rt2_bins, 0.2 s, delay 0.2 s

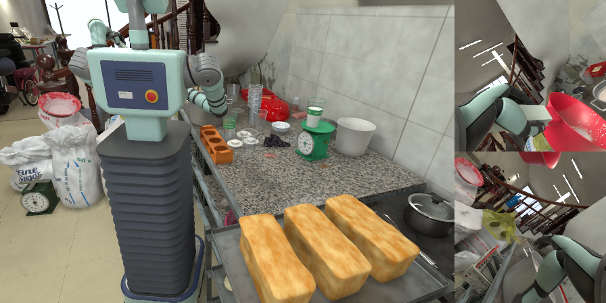R 566 10 241, 45 5 -89, 84 33 43, 81, tips 13 -23 96, 18 102 96, 3 103 97. L 540 308 549, 47 -19 -86, -88 -7 -47, 27, tips 13 -18 105, 18 -57 105, 3 -58 105. Base. Camera -989 -380 731, 88 5 -47, 7 -100 3

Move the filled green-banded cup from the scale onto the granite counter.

0 134 83 134 132 134 109 0 128 128 128 128 128 128 128 128 128 128 127 128 128 128 128 218 128 128 128 128 128 128 128 128 128 128 128 128
